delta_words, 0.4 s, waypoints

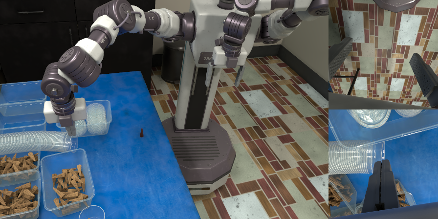R -240 654 608, 1 99 10, 98 -3 22, 0. L 266 586 853, 0 100 0, 100 0 9, 104. Camera 723, 5 65 76, 100 -8 0

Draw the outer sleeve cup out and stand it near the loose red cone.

R left 7 down 1 near 2 tipnear 4 cw 14 tipright 6 open 1 L right 0 tipaway 0
